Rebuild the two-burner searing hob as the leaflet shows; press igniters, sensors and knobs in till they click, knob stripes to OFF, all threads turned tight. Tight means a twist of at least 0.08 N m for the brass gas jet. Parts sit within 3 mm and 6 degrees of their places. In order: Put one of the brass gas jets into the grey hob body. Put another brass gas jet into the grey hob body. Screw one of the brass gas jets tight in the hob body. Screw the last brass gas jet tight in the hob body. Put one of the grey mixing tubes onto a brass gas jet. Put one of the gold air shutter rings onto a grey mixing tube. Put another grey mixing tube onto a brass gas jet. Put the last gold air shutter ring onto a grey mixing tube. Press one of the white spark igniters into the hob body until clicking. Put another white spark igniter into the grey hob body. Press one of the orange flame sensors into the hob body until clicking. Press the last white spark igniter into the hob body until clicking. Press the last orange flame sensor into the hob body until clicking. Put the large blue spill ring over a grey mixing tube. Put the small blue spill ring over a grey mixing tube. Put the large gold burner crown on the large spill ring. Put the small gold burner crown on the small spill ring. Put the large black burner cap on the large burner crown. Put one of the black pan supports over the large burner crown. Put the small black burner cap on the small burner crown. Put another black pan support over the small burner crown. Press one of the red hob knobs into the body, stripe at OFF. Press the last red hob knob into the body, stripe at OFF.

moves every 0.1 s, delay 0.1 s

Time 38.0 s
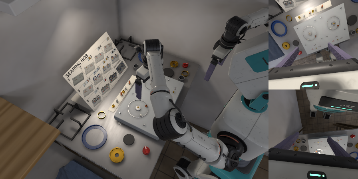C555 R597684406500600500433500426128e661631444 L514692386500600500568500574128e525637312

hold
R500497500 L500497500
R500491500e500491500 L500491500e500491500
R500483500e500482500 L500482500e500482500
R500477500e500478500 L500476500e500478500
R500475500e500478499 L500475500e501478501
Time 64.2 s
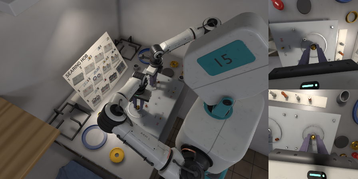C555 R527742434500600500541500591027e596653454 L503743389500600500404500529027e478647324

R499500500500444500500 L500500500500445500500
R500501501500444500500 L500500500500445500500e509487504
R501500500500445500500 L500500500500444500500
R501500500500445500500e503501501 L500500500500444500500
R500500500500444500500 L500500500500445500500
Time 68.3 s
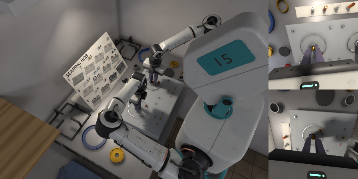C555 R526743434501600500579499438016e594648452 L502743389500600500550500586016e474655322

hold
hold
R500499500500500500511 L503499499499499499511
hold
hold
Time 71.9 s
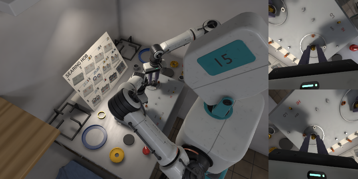C555 R526743434500600499404500472027e597657455 L503743389500600500541500409027e489633328

hold
hold
R500500500500504500500 L501500500500504500500
R500500500500523500500 L501500500500524500500
R500500500500544500500 L501500500500544500500
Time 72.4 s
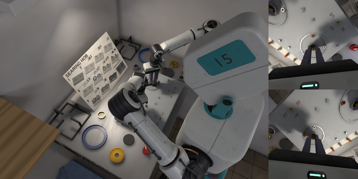C555 R526743434500600499402500478016e597657455 L503743389500600500535500406016e488634328

R500500500500554500500 L501500500500554500500
R500500500500555500500e499495499 L500500500500556500500e490511496
R500500500500555500500 L501500500500556500500
R500500500500556500500 L501500500500556500500
R500500500500556500500 L501500501500555500500
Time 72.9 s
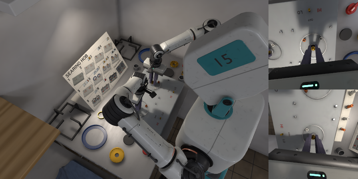C555 R526743434500600500422500563016e597655454 L502743389500600500448500415016e483639326

R500500500500556500500e497494498 L501500501500555500500
R500500500500555500500 L501500501500556500500
R500500500500555500500 L501499501500556499500
R500500500500556500500 L501499501500556499500
R500500500500556500500e498494498 L502499501500555500500e496508498
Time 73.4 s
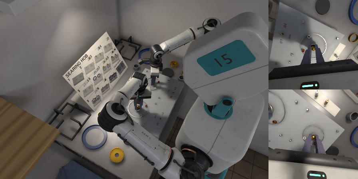C555 R526743434500600500515500599016e596654454 L502743388500600500400500503016e478646324

R500500500500556500500 L502499501500555500500
R500500500500555500500 L502499501500556499500
R500499500500555500500 L502499501500556499500
R500499500500556500500e499494498 L503499501500556500500e498505501
R500499500500556500500 L503499501500556500500
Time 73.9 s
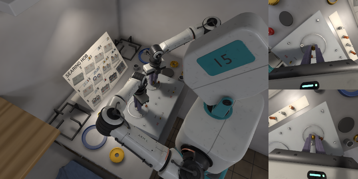C555 R526743434501600500597499526016e595651453 L502743389500600500462500592016e476652322

R500499500500556500500 L503499500500556499500
R500499500500556500500e499493498 L503499500500555499500
R500499500500552500500 L503499500499552500500
R500499500500532500500 L503499500499533500500
R500499500500511500500
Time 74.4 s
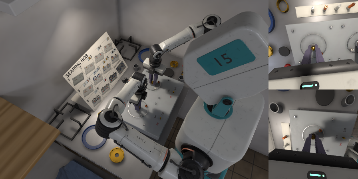C555 R526743434501600500579499438016e594648452 L502743389500600500550500586016e474655322

hold
L503499499500500499500
hold
hold
R500499500500500501511 L503499499500499499511
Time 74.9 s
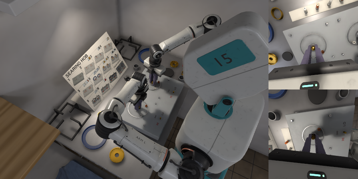C555 R526743434501600500572499431016e594648452 L502743389500600500559500581016e474656322

hold
hold
hold
hold
hold
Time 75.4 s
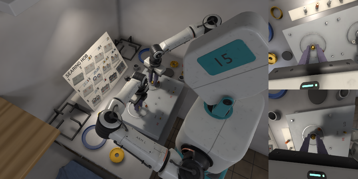C555 R526742434500600500572500431027e594648452 L503743389500600500559500581027e474655322

R501501500500496499500 L499500500499496500500
R501501500500477500500 L499500500499477500500
R500500500500456500500 L500500501500456500500e503492502
R500500500500446500500 L500500501500446500500
R500500500500445500500 L501500500500445500500
